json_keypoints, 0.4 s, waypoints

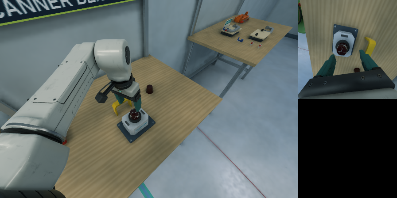R 805 104 1008, 2 -5 -100, 81 58 -2, 74. Base. Head -26 51. Camera 510 161 1395, 57 -28 -78, -45 -90 0
{"arm": {"points": [802.9, 110.3, 1128.3, 766.6, 76.5, 1009.3, 843.2, 131.1, 1007.6]}, "base": [0.0, 0.0, 0.000], "head": [-0.462, 0.887]}

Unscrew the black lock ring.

{"arm": {"points": [788.1, 97.0, 1112.9, 743.0, 101.7, 993.0, 832.6, 92.3, 992.8]}, "head": [-0.463, 0.886]}
